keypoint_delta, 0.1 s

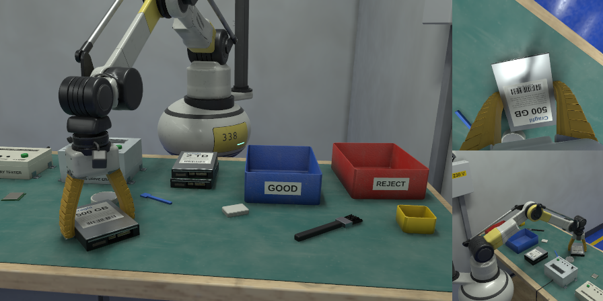R -249 384 737, 0 100 0, -79 0 -61, 98. Camera 1249, 0 29 96, 100 0 0

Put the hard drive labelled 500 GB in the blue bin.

R503480502490500492510499509
